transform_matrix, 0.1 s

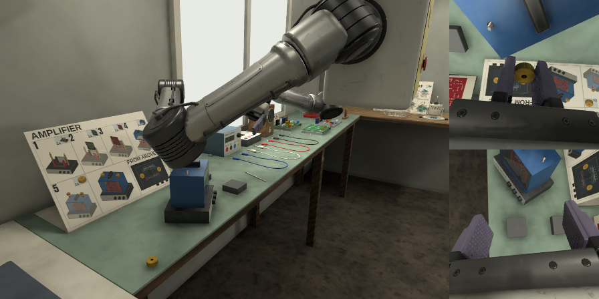R 404 -31 993, 14 80 -58, 96 4 29, 94. L 519 192 941, 1 0 -100, 11 99 0, 24. Base. Camera -113 850 1209, 53 -79 -29, -83 -56 0
right matrix: -0.254 0.956 0.144 0.404 0.593 0.037 0.804 -0.031 0.764 0.290 -0.577 0.993; gripper: 0.094
left matrix: -0.993 0.115 0.006 0.519 0.115 0.993 0.001 0.192 -0.006 0.001 -1.000 0.941; gripper: 0.024
base: 0.000 0.000 0.000

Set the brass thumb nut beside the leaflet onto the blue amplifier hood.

right matrix: -0.255 0.956 0.145 0.404 0.593 0.036 0.804 -0.030 0.764 0.291 -0.576 0.993
left matrix: -0.987 -0.162 -0.001 0.492 -0.162 0.987 -0.003 0.161 0.001 -0.003 -1.000 0.943; gripper: 0.000
